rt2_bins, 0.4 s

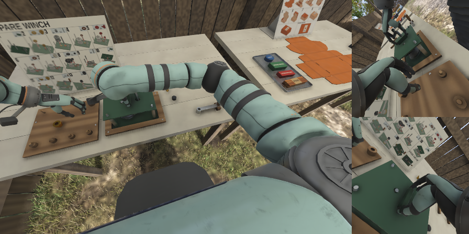R 478 73 109, -1 0 -100, 100 1 -1, 38, tips 13 6 105, 12 74 105, 5 38 53. L 472 277 86, 0 0 -100, -27 96 0, 26, tips 13 -20 105, 20 -59 106, 5 -59 106. Base. Camera 130 -19 499, 47 -17 -87, -28 -96 4

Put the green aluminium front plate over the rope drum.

0 128 128 128 128 128 128 89 128 117 127 128 138 128 128 128 132 128 128 128 128 128 128 173 128 128 128 128 128 128 128 128 128 128 128 128
